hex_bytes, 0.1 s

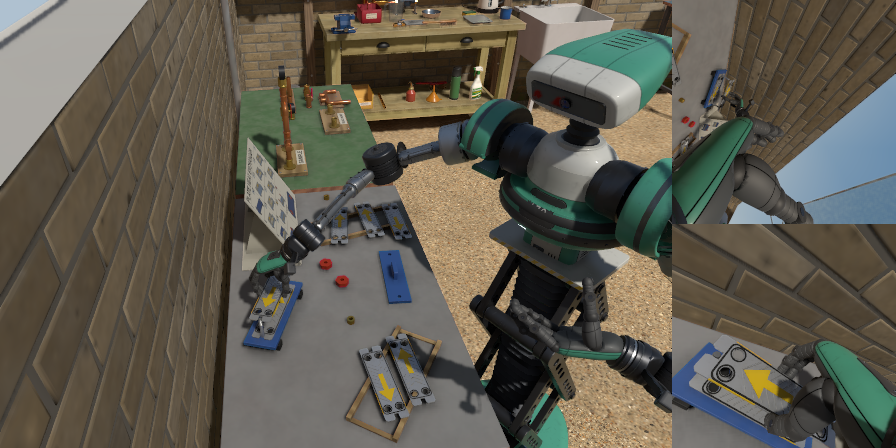R -190 922 987, -2 100 1, -97 -3 23, 51, tips 14 13 125, 23 79 125, 7 79 126, -10 43 55, -22 41 51. L 337 580 596, -45 -77 46, 84 -54 -8, 96, tips 15 12 123, 21 -106 124, 4 -106 125, -13 -107 122, -28 -104 102. Base. Camera 1028, -1 58 81, 100 2 0

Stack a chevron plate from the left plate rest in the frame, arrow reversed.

8017FF8148008008009EB800800800800800800800800800800800800800800800800800800800800800000800800800800800800800800800800800800800800800800800800
